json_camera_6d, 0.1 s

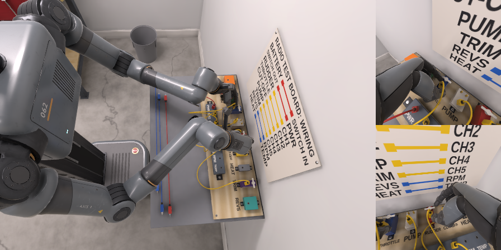R 202 44 807, 15 -13 98, 89 46 -7, 10, tips 17 28 124, 25 65 125, 6 44 75, -13 41 67. L 190 -86 894, 36 75 56, -46 66 -59, 10, tips 17 -28 124, 25 -65 125, 6 -44 75, -13 -40 67. Base. Camera 850, 5 -38 -92
{"right": {"position": [0.202, 0.044, 0.807], "rotation": [0.440, -0.878, -0.187, 0.885, 0.459, -0.075], "gripper": 0.010, "thumb": [0.017, 0.028, 0.124], "index": [0.025, 0.065, 0.125], "middle": [0.006, 0.044, 0.075], "ring": [-0.013, 0.041, 0.067]}, "left": {"position": [0.190, -0.086, 0.894], "rotation": [0.813, 0.047, -0.580, -0.460, 0.663, -0.591], "gripper": 0.010, "thumb": [0.017, -0.028, 0.124], "index": [0.025, -0.065, 0.125], "middle": [0.006, -0.044, 0.075], "ring": [-0.013, -0.040, 0.067]}, "base": [0.000, 0.000, 0.000]}

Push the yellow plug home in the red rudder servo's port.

{"right": {"position": [0.203, 0.041, 0.816], "rotation": [0.481, -0.825, -0.297, 0.855, 0.517, -0.051], "gripper": 0.010, "thumb": [0.016, 0.028, 0.124], "index": [0.025, 0.065, 0.125], "middle": [0.006, 0.044, 0.075], "ring": [-0.013, 0.040, 0.067]}, "left": {"position": [0.191, -0.086, 0.894], "rotation": [0.813, 0.047, -0.581, -0.460, 0.662, -0.591], "gripper": 0.010, "thumb": [0.017, -0.028, 0.124], "index": [0.025, -0.065, 0.125], "middle": [0.006, -0.043, 0.075], "ring": [-0.014, -0.041, 0.066]}, "base": [0.000, 0.000, 0.001]}
